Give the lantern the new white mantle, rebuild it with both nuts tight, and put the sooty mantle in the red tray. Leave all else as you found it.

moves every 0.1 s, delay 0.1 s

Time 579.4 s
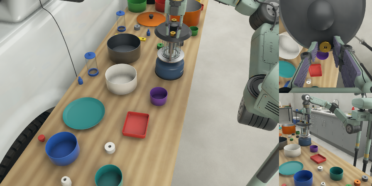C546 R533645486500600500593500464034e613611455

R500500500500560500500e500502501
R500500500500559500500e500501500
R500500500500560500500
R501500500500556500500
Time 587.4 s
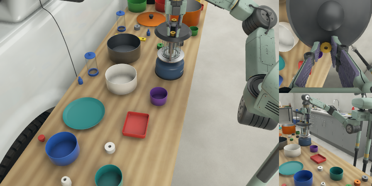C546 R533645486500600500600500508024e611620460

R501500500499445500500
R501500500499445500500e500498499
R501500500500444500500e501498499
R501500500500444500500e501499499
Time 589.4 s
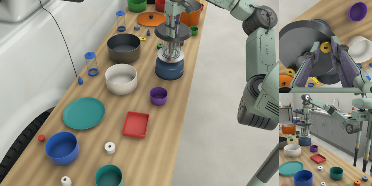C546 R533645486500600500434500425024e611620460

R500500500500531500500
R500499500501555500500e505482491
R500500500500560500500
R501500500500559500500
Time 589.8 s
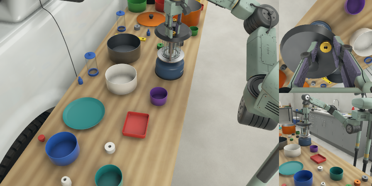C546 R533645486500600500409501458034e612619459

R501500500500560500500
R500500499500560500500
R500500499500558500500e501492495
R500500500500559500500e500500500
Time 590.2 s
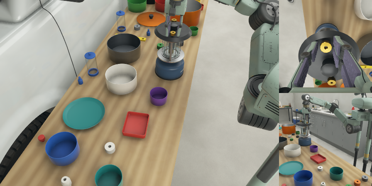C546 R533645486501600500408501539034e613612455

R500500500500560500500e500501501
R500500500500560500500e500501500
R500500500500559500500e501499499
R499500500500560500500e500500500
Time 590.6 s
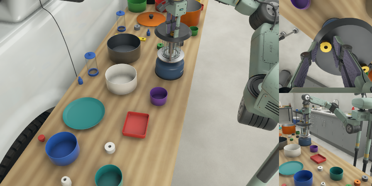C546 R533645486500600500468500595034e613611455

R500500500501559500500e500498499
R500500500501560500500e500503502
R500500500500560500500
R499500500500559500500e499501501
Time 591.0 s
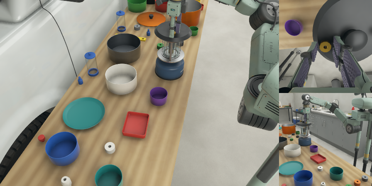C546 R533645486500600500548500588034e613611455

R500500500500560500500
R499500500500559500500e500502501
R500499500500560500500e500501501
R500500500500559500500e499504503
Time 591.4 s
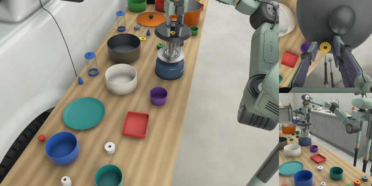C546 R533645486500600500597500523034e613610454

R500500501500560500500e500499499
R500500501500560500500e500501500
R500500500500560500500e500498499
R500500500500560500500e500500500
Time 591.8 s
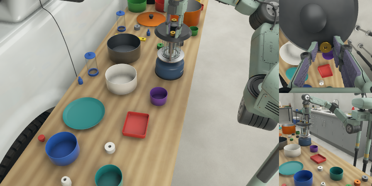C546 R533645486500600500582500443034e613611455

R501500500500559500500
R500500500500560500500e500488492
R500500500500555499500e500489493
R500500500500536500500
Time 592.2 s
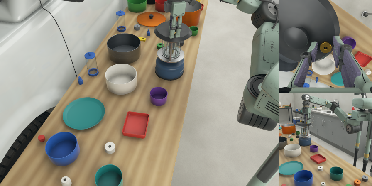C546 R533645486500600500513500401034e613608453

R500500500500515500500
hold
R500500500500500500500
R500500500500496500488
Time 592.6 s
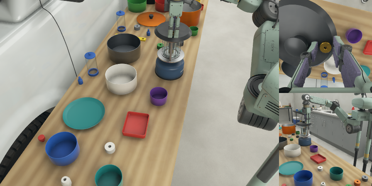C546 R533645486500600500491500400034e613607452

R500500500500477500500
R500500500500455500500e499517511
R500500500500443500500
R499500500500440500500
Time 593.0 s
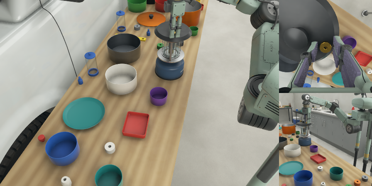C546 R533645486500600500531500405034e613610454

R499500500500441500500
R500500500500441500500
R500501499500442500500
R500500499500441500500e498510505
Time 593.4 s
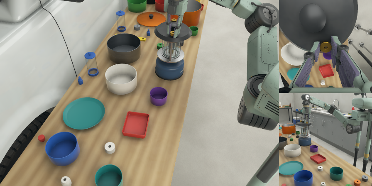C546 R533644486500600500591500459024e612617458

R500500499500440500497e500505502
R500500499500442500500
R501500499500441500500e500500500
R501500499500440500500
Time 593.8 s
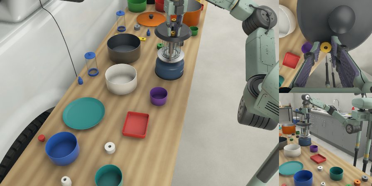C546 R533644486500600500592500540024e611620460

R501500499500441500500e501498499
R501500500500441500500e500499500
R501500500500441499500e501494497
R501500500500440499500
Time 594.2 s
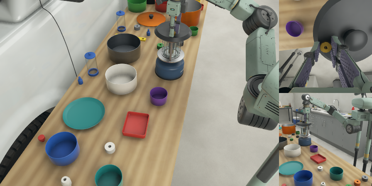C546 R533644486500600500531500595024e611620460

R501500500500441500500e500499500
R501500500500441500500e501499500
R501500500500442500500e500502501
R501500500500440500500e500500500
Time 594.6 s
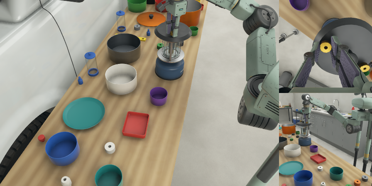C546 R533644486500600500451500587024e611620460

R500500500500440500500
R500500500500442500500e500498499
R500500500500441500500e500499500
R500500500500440500500e501496498
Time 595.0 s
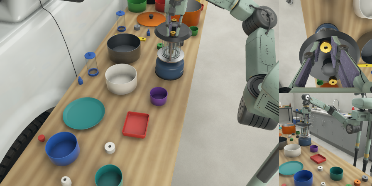C546 R533644486500600500403500523024e611621460

R500500500500440500500e499500500
R500500500500440500500e499502501
R500500500500440500500e499501501
R500500500500448500510
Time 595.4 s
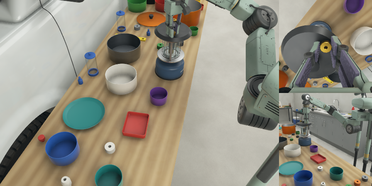C546 R533644486500600500413500452024e611620460

R500500500500487500500
R500500500500529500500
R500500500500554499500e504482490
R500500500500560500500
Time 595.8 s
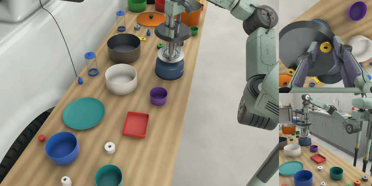C546 R533644486500600500420500441034e611620460

R500500500500560500500
R501500500500559500500
R500500500500558500500e502492495
R500499500500560500500
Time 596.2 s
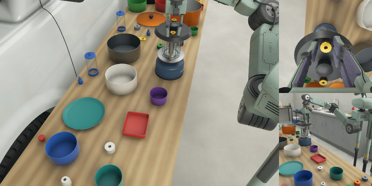C546 R533644486501600500402501520034e613612455

R500500499500560500500e501500500
R500500500500561500500
R500500500500559500500e501503501
R500500500500560500500e501502501
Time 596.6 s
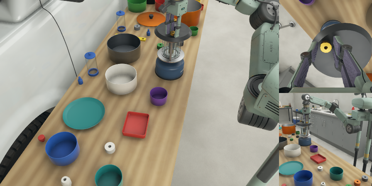C546 R533645486500600500450501586034e613611454

R499500500501559500500e500505502
R500500500501560500500e500499499
R500500500500559500500e500500500
R500500500500560500500e500501501
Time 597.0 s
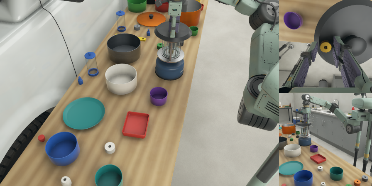C546 R533644486500600500530500595034e613611455

R500500500500560500500e500501501
R500500500500559500500e500501500
R500500500500559500500e500499499
R500500500500560500500e500500500
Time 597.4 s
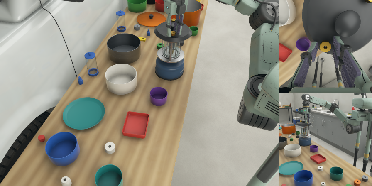C546 R533644486500600500591500541034e613611455

R500500500500559500500e501498499
R500500500500559500500e500502502
R500500500500560500500e500499499
R499500501500558500500e500502501
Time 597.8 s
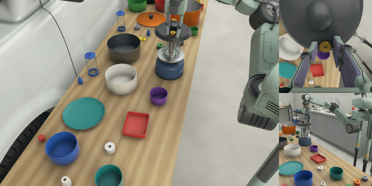C546 R533644486500600500592500460034e613611455

R500500501500559500500e500497498
R500500500500559500500e501493496
R501500500500560500500e501495496
R500499500500556500500
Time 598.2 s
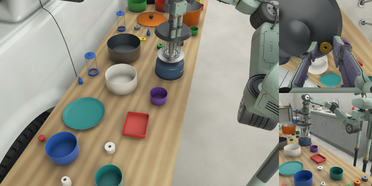C546 R533644486500600500532500405034e613610454

R500500500500536500500
R500500500
hold
R500501500500500500500
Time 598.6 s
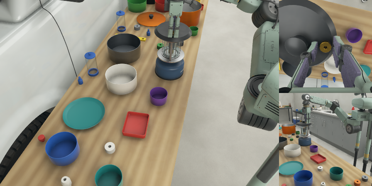C546 R533644486500600500490500401034e613607452

R500500500
hold
R500500500500496500484
R500500500500477500500e499510507
R500500500500456500500
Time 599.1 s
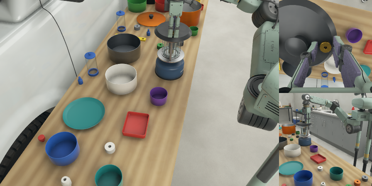C546 R533644486500600500491500400033e613608452

R500500500500444500500
R500500499500441500500
R500500499500441500500
R500500499500442500492
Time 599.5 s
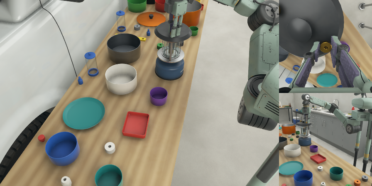C546 R533644486500600500557500418024e613614456

R500500499500442500500
R500500499500441500500e498509505
R500500499500442500500
R501500499500442500500e500500500
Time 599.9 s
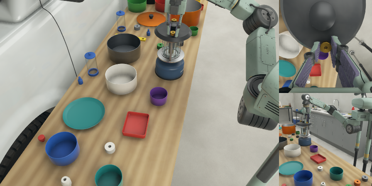C546 R533644486500600500599500485023e611619460

R501500499500441500500e501498499
R501500499500443499500e500500500
R501500499500441499500e500499500
R501500499500441500500
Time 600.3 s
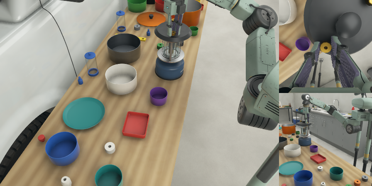C546 R533644486500600500578500562023e611620460

R501500499500441500500e502497498
R501500499500441499500
R501500500500443499500e500498499
R501500500500441499500e499499500
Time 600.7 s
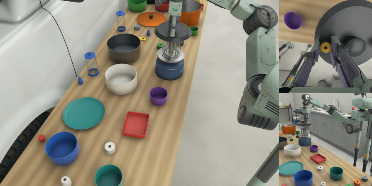C546 R533644486500600500508500600023e611620460

R501500500500443500500e502496498
R501500500500442500500e501499499
R501500500500441500500e500501500
R501500500500441500500e500499500
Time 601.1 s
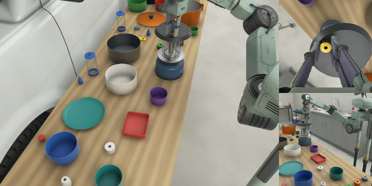C546 R533644486500600500433500574023e611619459

R501500501500442500500
R501500501500441500500e500498499
R500499501500442500500
R500499500500442500500e500497499
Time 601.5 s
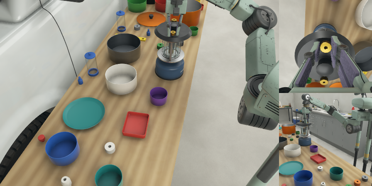C546 R533644486500600500400500501023e611620460

R500498500500441500500e499498500
R500498500500445500500
R500498500500465500500
R500499500500486500500
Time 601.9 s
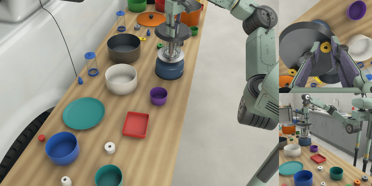C546 R533644486500600500430500428023e611620460

R500500500
hold
R500498500
R500485500
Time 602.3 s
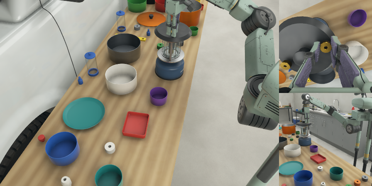C546 R533644486500600500440500420023e611621461

R500473500500501500500e493480492
R500470499501506500500e494476489
R500477499501511500500e495479490
R498487499500512500500e496487494
